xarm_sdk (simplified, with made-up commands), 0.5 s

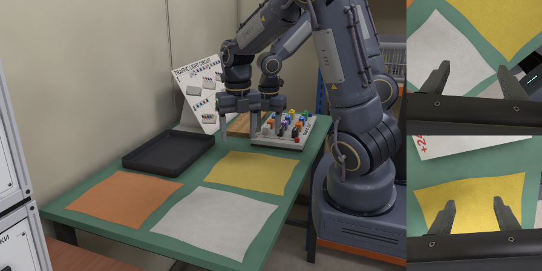R 375 -160 104, 0 0 -100, -100 5 0, 56. L 378 104 181, 0 0 -100, -78 -63 0, 71. Base. Camera 35 970 550, 43 -83 -37, -89 -45 -4
right.set_servo_cartesian([375.2, -160.2, 104.3, 179.8, 0.1, -93.0])
right.set_gripper_position(430)
left.set_servo_cartesian([378.2, 103.7, 181.0, 180.0, 0.0, -50.9])
left.set_gripper_position(546)
base.move(0.0, 0.0, 0.0)

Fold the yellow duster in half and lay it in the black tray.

right.set_servo_cartesian([385.2, -151.8, 75.0, 180.1, 0.4, -89.2])
right.set_gripper_position(461)
left.set_servo_cartesian([381.5, 65.2, 123.7, 180.0, -0.2, -70.7])
left.set_gripper_position(461)
base.move(0.1, 0.1, 0.0)
